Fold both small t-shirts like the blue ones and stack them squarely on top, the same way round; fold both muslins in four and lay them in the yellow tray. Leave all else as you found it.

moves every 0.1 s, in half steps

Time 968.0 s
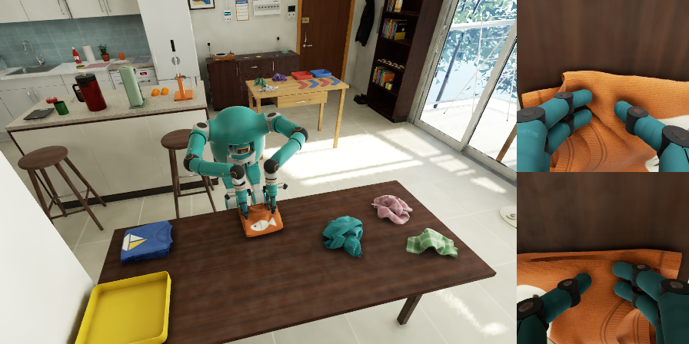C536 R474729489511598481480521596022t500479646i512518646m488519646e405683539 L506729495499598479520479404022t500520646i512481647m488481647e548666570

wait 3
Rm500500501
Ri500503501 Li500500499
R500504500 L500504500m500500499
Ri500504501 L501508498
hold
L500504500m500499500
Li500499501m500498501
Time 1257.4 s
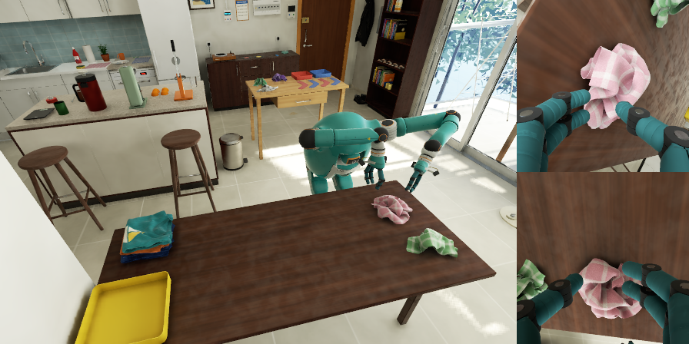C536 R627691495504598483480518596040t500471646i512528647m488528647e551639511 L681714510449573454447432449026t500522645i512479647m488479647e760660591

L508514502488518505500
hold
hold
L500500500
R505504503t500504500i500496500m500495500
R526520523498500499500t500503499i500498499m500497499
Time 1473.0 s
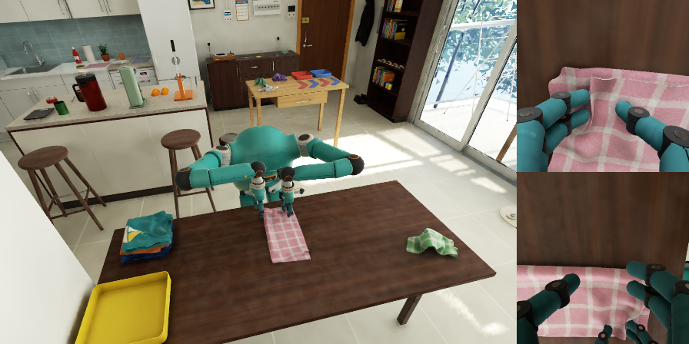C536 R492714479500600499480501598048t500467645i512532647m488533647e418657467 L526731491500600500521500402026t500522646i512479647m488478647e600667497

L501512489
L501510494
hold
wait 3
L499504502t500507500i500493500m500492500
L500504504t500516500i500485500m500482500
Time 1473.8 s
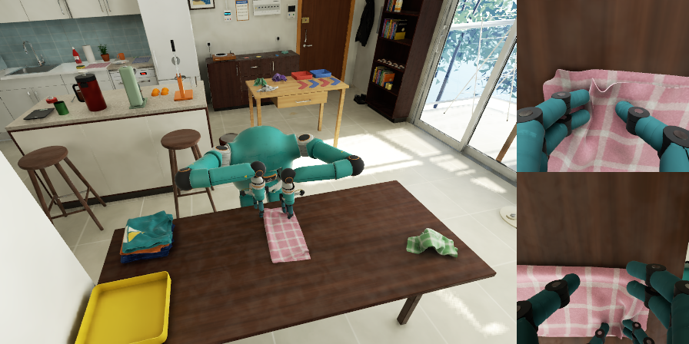C536 R492714479500600499480501598048t500467645i512532647m488533647e418657467 L526732490500600500521500402028t500523646i512478647m488479646e600668497

L499502506t500521500i500479500m500472499
L498500508t500518499m500473498
L498500508t500514499m500489499
L500500509t500505500m500500501
L501500507t500501500m500505501
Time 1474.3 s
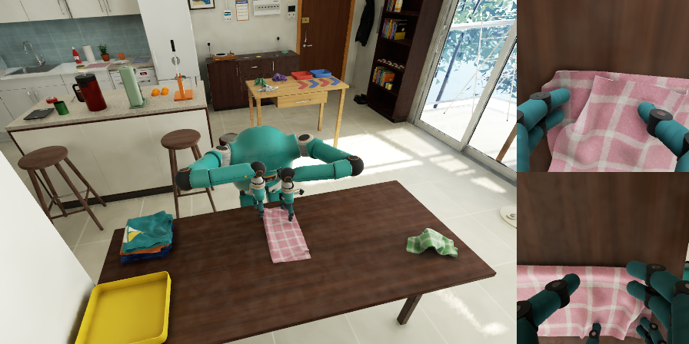C536 R492714479500600499480501598048t500467645i512532647m488533647e418657467 L525732492500600500521500402074t500546645i512458647m488453646e600668497

L499500506t500498500i500501500m500502501
L499500506t500495500i500504499m500503500
L498500508t500491499i500507499m500505500
L498500508t500500501i500498500m500502500
L499500506t500503500
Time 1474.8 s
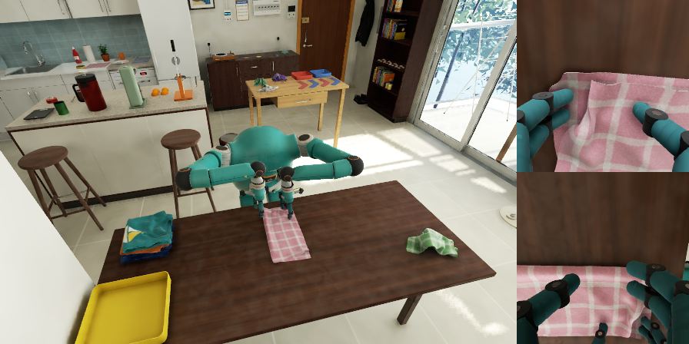C536 R492714479500600499480501598048t500467645i512532647m488533647e418657467 L525732494500600500521500402063t500540645i512462646m488458646e600668497

L499500506
L499500506t500502500i500498500
hold
hold
hold
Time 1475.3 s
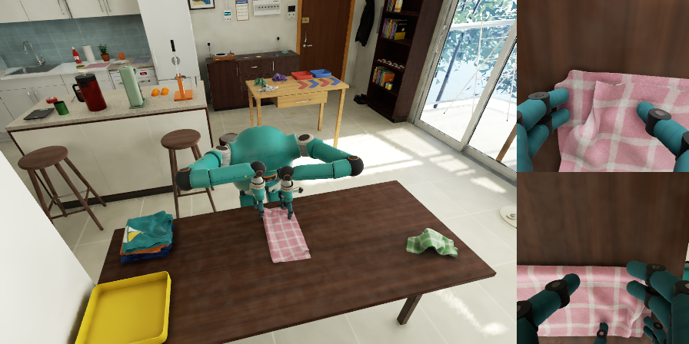C536 R492714479500600499480501598048t500467645i512532647m488533647e418657467 L525732495500600500521500402070t500544646i512457647m488458646e600668497

L500484500t500492500i500508500m500509500
L500472500t500488500i500512500m500512500e501476503
L500478500t500488500i500512500m500512500
L501492503t500488500i500512500m500512500
Lt500491500m500507500
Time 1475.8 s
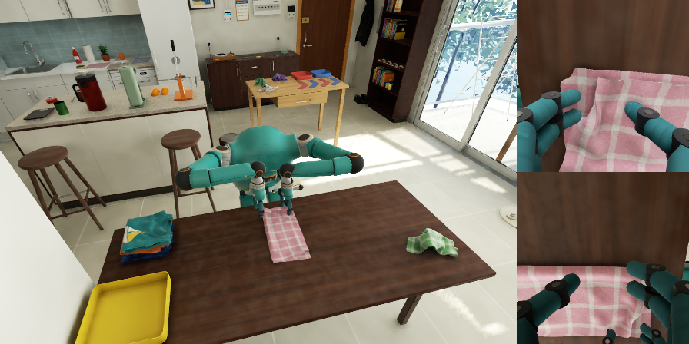C536 R492714479500600499480501598048t500467645i512532647m488533647e418657467 L525728495500600500521500402041t500530646i512471647m488472647e600665498

L499500502t500495499i500504499m500504499
L498500504t500497500i500503500m500503500
Lt500497500i500502500m500502500
L499498502t500493498i500505499m500504499
L501498503t500499500i500501500m500500501
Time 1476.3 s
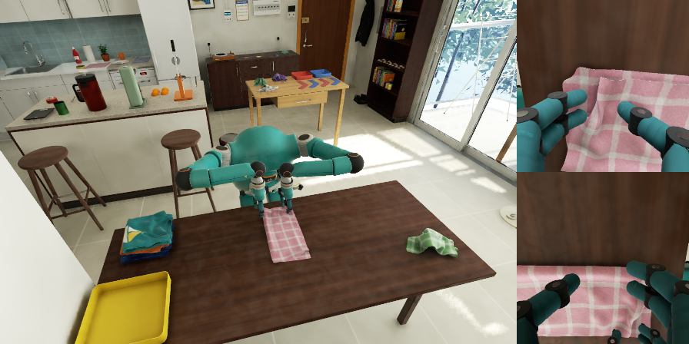C536 R492714479500600499480501598048t500467645i512532647m488533647e418657467 L525728496500600500521500402029t500522645i512477646m488476646e599665498

Lt500496499i500504499m500503499
L499500502t500501501i500501501m500501501
L499500502t500498500i500502500m500502500
L499500502t500501501i500500501
hold
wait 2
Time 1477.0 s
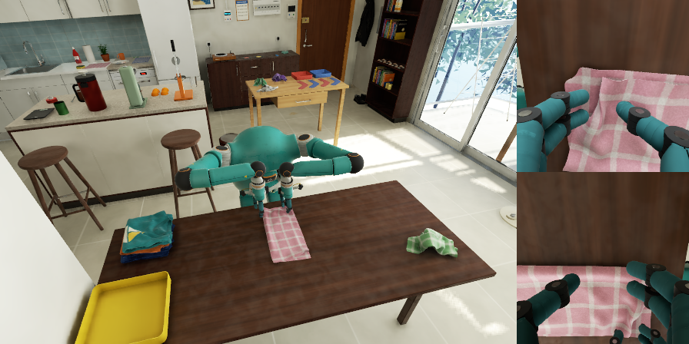C536 R492714479500600499480501598048t500467645i512532647m488533647e418657467 L525728496500600500521500402028t500523646i512478647m488478646e599665498

L501504494
L503508486
L505510482
L505512482
L503514481
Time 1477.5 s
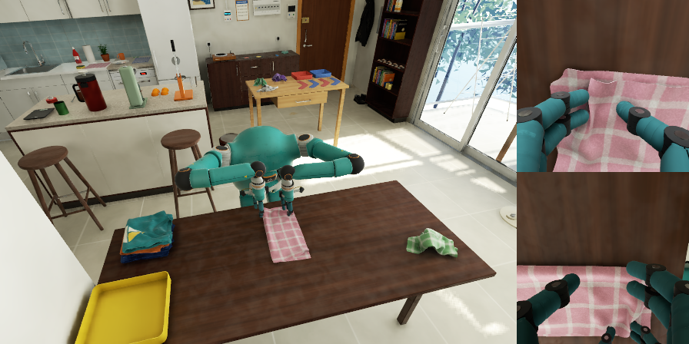C536 R492714479500600499480501598048t500467645i512532647m488533647e418657467 L526730492500600500521500402028t500523646i512478647m488478646e600666498

L502514483
L501510489
hold
hold
hold
hold
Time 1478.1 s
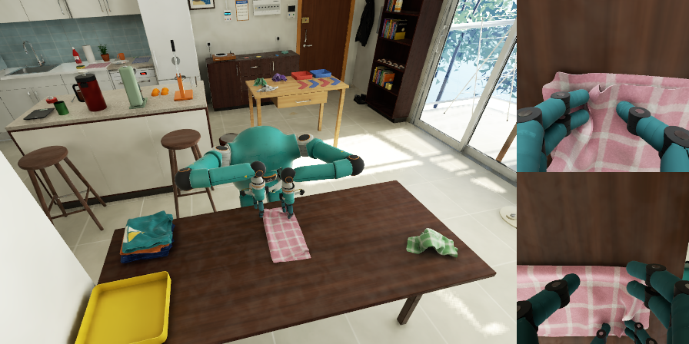C536 R492714479500600499480501598048t500467645i512532647m488533647e418657467 L526732491500600500521500402028t500523646i512478647m488478646e600668498

L501500503t500497500i500503500m500502501
L500500504t500495500i500506500m500504501
L500500504t500495500m500505500
L497500505t500495500i500506500m500506500
L497500505t500495500i500506500m500506500
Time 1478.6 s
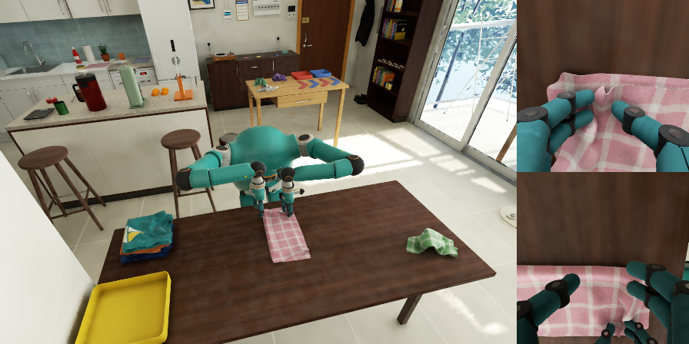C536 R492714479500600499480501598048t500467645i512532647m488533647e418657467 L525732492500600500521500402016t500517646i512484647m488483647e600668498

L500500504t500495500i500506500m500505500
L500500504t500495500i500506500m500506500
L499502506t500495500i500506500m500506500
L499502506t500495500i500506500m500506500
L500500504t500495500i500506500m500506500
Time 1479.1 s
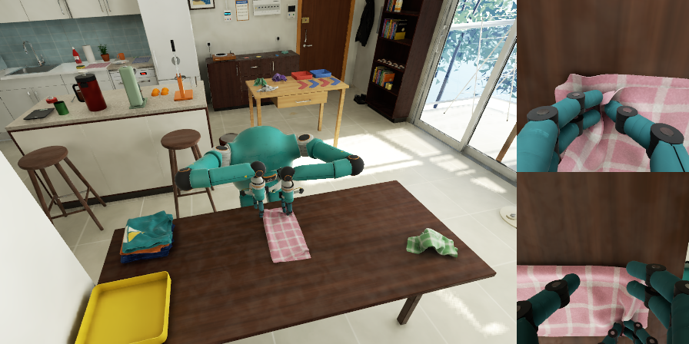C536 R492714479500600499480501598048t500467645i512532647m488533647e418657467 L525732493500600500521500402001t500510646i512492647m488491647e600668497

L499500502t500494500i500506500m500506500
Lt500494499i500507499m500507499
Lt500493499m500507499
Lt500495498m500504498
Lt500491496i500509496m500507497
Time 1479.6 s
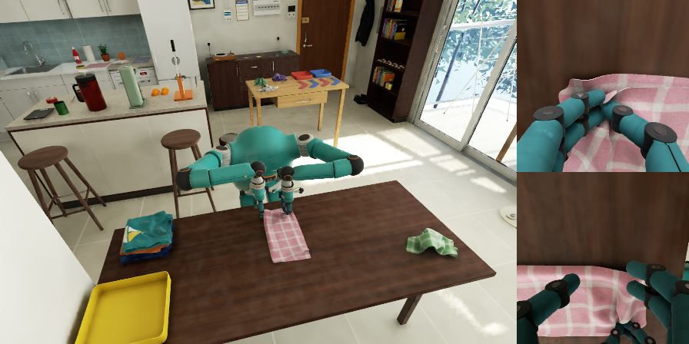C536 R492714479500600499480501598048t500467645i512532647m488533647e418657467 L525732493500600500521500402000t500507647i512494649m488495647e600668497

Lt500487493i500513494m500510495
Lt500486494
Lt500487494i500513494m500509496
hold
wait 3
L500492500
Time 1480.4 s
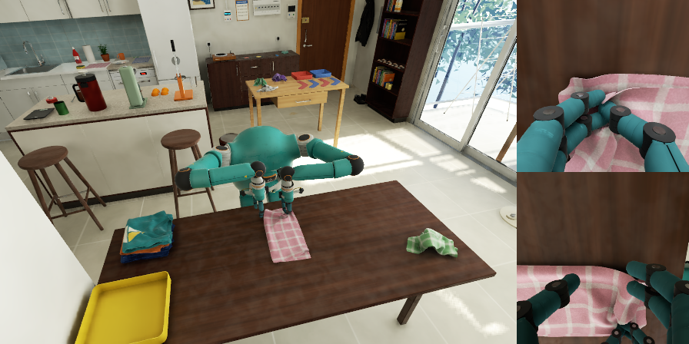C536 R492714479500600499480501598048t500467645i512532647m488533647e418657467 L525732493500600500521500402000t500504645i512494648m488500645e600668497

L498484499
L498478499
L497478501
L495476497
L495474493
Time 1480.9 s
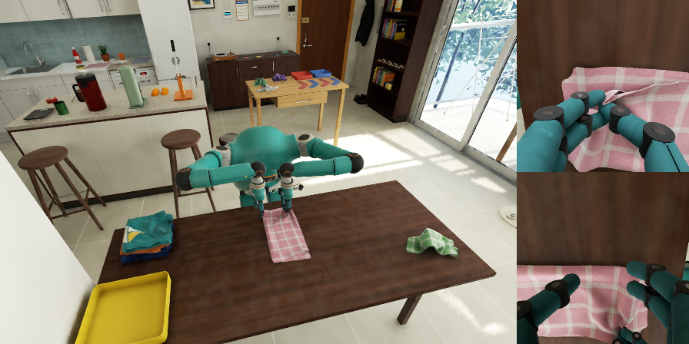C536 R492714479500600499480501598048t500467645i512532647m488533647e418657467 L524726493500600500521500402000t500504645i512495648m488500645e599665497

L495472493
L495474493
L496484495
hold
hold
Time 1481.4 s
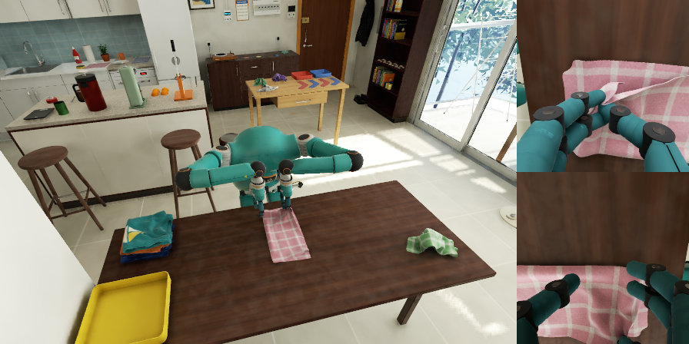C536 R492714479500600499480501598048t500467645i512532647m488533647e418657467 L523721492500600500521500402000t500504645i512495648m488500645e598662497

hold
hold
hold
L502510505
L503520511
L503524515
